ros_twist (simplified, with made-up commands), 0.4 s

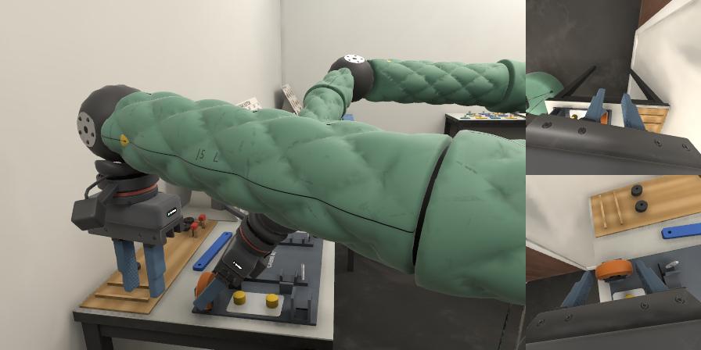R 854 335 848, 64 0 -76, 0 -100 0, 76. L 884 487 951, 0 0 -100, 98 -17 0, 31. Base. Camera 645 860 1218, 19 -94 -29, -98 -19 -3

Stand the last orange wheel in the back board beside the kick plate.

right_twist: {linear: {x: -0.004, y: -0.102, z: 0.181}, angular: {x: 0.02, y: 0.13, z: -0.20}}
right_gripper: {position: 0.073}
left_twist: {linear: {x: -0.001, y: 0.000, z: 0.001}, angular: {x: 0.00, y: 0.00, z: 0.00}}
left_gripper: {position: 0.031}
cmd_vel: {linear: {x: 0.000, y: 0.000}, angular: {z: 0.000}}
